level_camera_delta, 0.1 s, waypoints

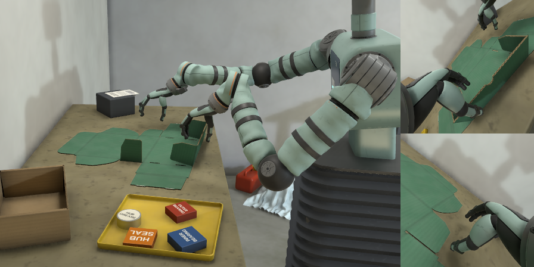R -155 487 1534, -19 97 -12, -98 -17 13, 60, tips 13 3 104, 17 75 105, 3 76 105. L 7 462 1266, -7 100 2, 97 8 -24, 52, tips 13 -6 105, 18 -71 106, 3 -70 106. Base. Camera 537, 1 34 94, 100 -4 0

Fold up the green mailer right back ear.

R488516502498500504501t499500500m500499500 L495490505499511500528t500516498i500486500m500482499 B500500500
